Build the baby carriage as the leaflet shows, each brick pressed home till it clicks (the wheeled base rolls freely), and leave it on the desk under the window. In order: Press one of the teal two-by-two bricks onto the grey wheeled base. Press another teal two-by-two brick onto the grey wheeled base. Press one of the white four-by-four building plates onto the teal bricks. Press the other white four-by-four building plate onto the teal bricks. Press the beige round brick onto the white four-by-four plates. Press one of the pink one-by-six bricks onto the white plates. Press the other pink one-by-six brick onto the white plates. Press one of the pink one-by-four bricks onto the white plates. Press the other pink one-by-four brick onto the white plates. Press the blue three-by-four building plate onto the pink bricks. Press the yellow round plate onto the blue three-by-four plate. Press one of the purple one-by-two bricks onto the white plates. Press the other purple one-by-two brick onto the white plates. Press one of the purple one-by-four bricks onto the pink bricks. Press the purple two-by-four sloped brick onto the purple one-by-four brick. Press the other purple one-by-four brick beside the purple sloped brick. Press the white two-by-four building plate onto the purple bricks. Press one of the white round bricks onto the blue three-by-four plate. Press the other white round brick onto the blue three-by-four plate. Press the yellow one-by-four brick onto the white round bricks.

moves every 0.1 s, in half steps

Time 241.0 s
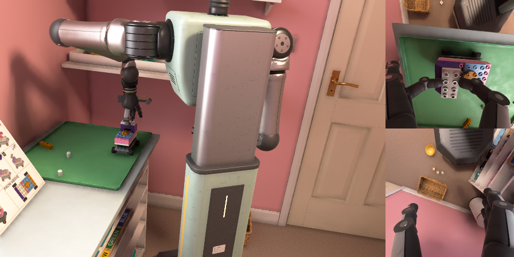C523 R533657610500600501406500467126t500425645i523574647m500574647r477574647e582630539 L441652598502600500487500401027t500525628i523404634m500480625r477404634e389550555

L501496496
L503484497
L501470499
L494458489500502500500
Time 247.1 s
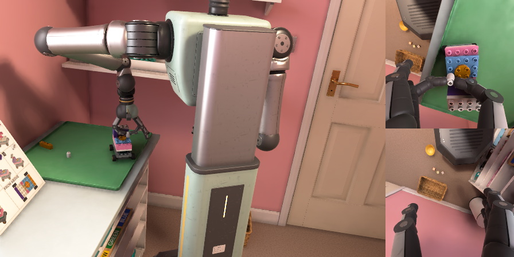C523 R533657610500600501406500467126t500425645i523574647m500574647r477574647e582629539 L443655576505600501402505482010t500516628i523422645m500488630r477416643e383556539

hold
hold
hold
L502486491500488500500
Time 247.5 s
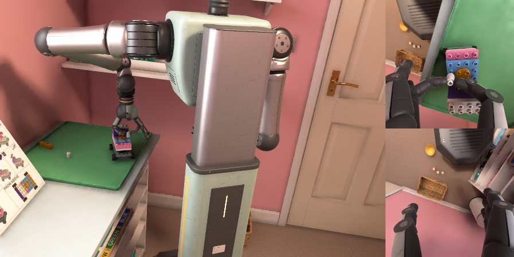C523 R533657610500600501406500467126t500425645i523574647m500574647r477574647e582629539 L443656576505600501402505482010t500516628i523422645m500488630r477416643e383556539

L506478481500474500500
L512486468500456500500
L516498461500442500500
L515512465500450500500
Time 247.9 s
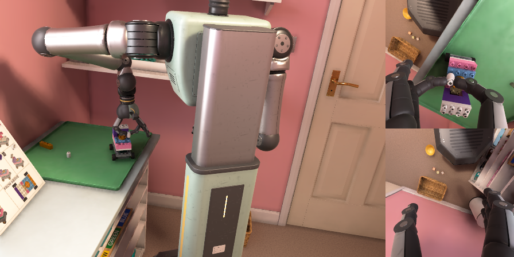C523 R533657610500600501406500467126t500425645i523574647m500574647r477574647e582629539 L445653570505600502412505453010t500516628i523422645m500488630r477416643e382556536

L510520477500466500500
L505514488500484500500
hold
hold
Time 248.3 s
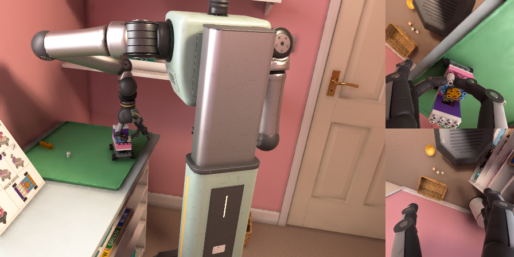C523 R533657610500600501406500467126t500425645i523574647m500574647r477574647e582629539 L446656567504600503420505440010t500516628i523422645m500488630r477416643e382559535

L503498497500500500500
hold
L503502497497500500500
L504504498494500500500
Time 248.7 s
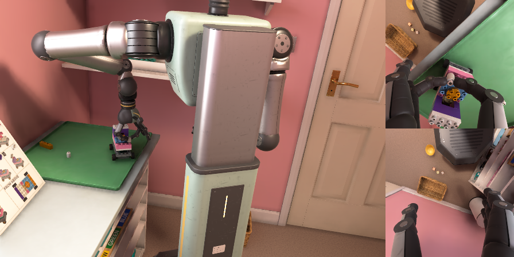C523 R533657610500600501406500467126t500425645i523574647m500574647r477574647e582629539 L446657567504600502421505440010t500516628i523422645m500488630r477416643e382559535

L503504500e502496513
L501504501
hold
L501500499
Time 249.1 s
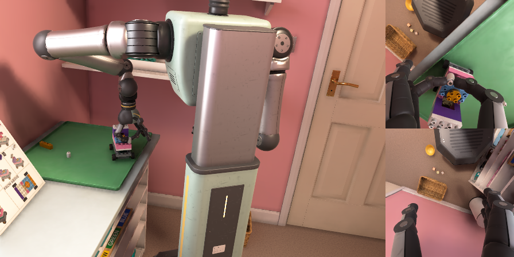C523 R533657610500600501406500467126t500425645i523574647m500574647r477574647e582629539 L446657567504600501420504440010t500516628i523422645m500488630r477416643e382559537

L501502499
L501504499
L501504499
L501506499
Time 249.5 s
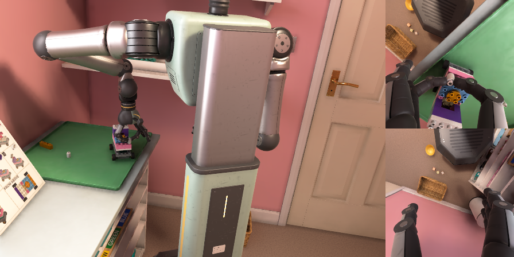C523 R534657610500600501406500467126t500425645i523574647m500574647r477574647e582629539 L446658567504600501421504439010t500516628i523422645m500488630r477416643e382559537

L501508499
L501506499
L501504499
hold
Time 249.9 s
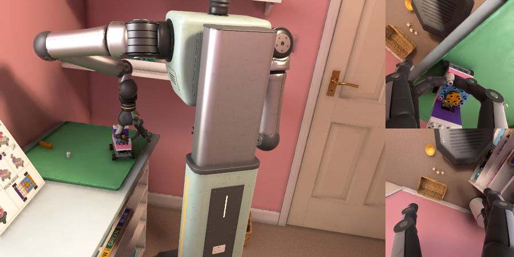C523 R534657610500600501406500467126t500425645i523574647m500574647r477574647e582629539 L446659567504600501420504439010t500515628i523422645m500488630r477416643e382559537

hold
hold
L501500499t500493496m500513493r500497498
L501498499t500500501m500501500r500499500
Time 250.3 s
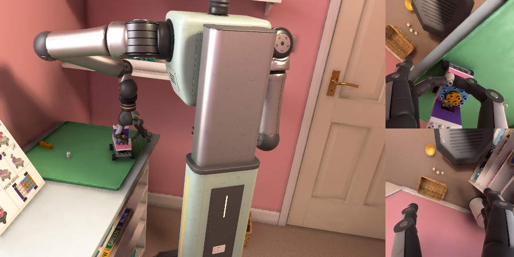C523 R534657610500600501406500467126t500425645i523574647m500574647r477574647e582629539 L446659567504600501421504439010t500516628i523422645m500488630r477417644e382559537

Lt500501500m500500501
Lm500499500
L501498499t500501499
L501496499t500501499i500498499m500499499
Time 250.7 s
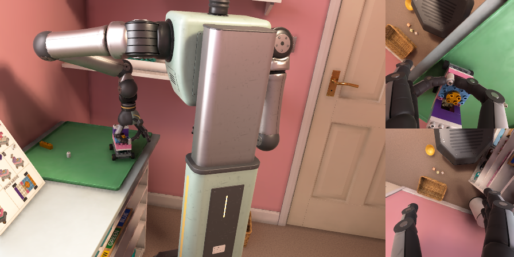C523 R533657610500600501406500467126t500425645i523574647m500574647r477574647e582629539 L446659567504600501420504439014t500517628i523422645m500486631r477416643e382559537

L499484499t500505500i500494497m500495499r500496497
L493470499500502500500t500506501i500486492m500494500r500489493
L471452496500508500500t500504501i500486492
L447442493500514500500t500500501i500487491m500498501r500489492
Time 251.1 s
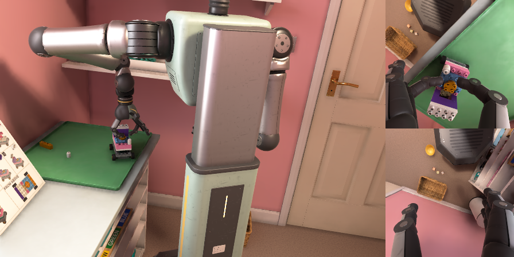C523 R534657610500600500406500467126t500425645i523574647m500574647r477574647e582629539 L442651567505600501418504443023t500522629i523409638m500481630r477407637e381555533

L424454491500518500500t500501500i500488491m500498500r500491493
L407476489501522501500t500501500i500491493r500492494
L398490491501524501500i500493495
L398496491500526500500r500497497
